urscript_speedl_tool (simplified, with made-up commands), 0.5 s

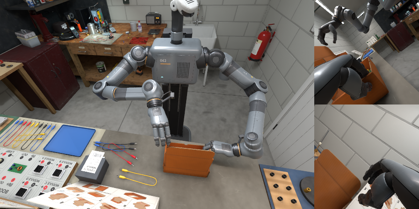R 7 537 341, 9 89 -45, 14 -46 -88, 36, tips 17 21 123, 26 73 125, 6 73 124, -15 73 121. L 238 769 403, -49 87 10, 85 50 -17, 4, tips 17 -37 121, 24 -58 125, 6 -58 125, -14 -59 121. Base. Camera 831, -3 70 71, 100 4 0

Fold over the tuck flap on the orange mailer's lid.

right: speedl(in_tool([0.140, 0.080, 0.011, 0.21, -0.21, 0.44]), a=5)
right: rq_move(159)
right: set_thumb([0.000, 0.000, 0.000])
right: set_index([0.000, 0.000, 0.000])
right: set_middle([0.000, 0.000, 0.000])
right: set_ring([0.000, 0.000, 0.000])
left: speedl(in_tool([0.000, 0.000, 0.000, 0.00, 0.00, 0.00]), a=5)
left: rq_move(255)
left: set_thumb([0.000, 0.000, 0.000])
left: set_index([0.000, 0.000, 0.000])
left: set_middle([0.000, 0.000, 0.000])
left: set_ring([0.000, 0.000, 0.000])
set_base([0.000, 0.000, 0.000])
